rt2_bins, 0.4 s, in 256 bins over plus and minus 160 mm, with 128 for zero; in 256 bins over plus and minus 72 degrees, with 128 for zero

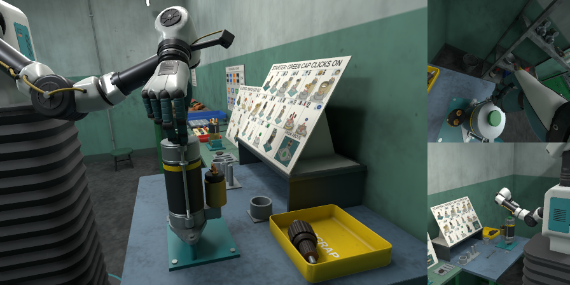R 490 -499 255, 0 0 -100, -33 -94 0, 0, tips 14 39 124, 23 55 125, 6 54 125, -10 43 56, -22 42 51. Base. Camera 461 -973 361, 18 95 -25, 98 -20 -7

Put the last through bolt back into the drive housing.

0 128 128 126 128 128 163 227 127 116 131 129 136 130 128 135 129 128 128 129 128 128 128 128 128 128
